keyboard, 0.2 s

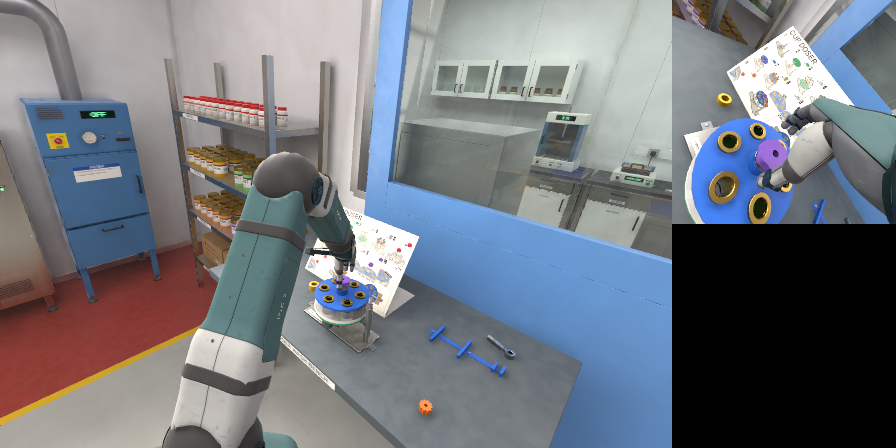R 51 548 848, 4 100 9, 30 -10 95, 79, tips 15 0 124, 21 93 125, 4 93 126. Base. Camera 729, 2 40 92, 100 -5 0

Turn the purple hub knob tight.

> a7 w10 q1
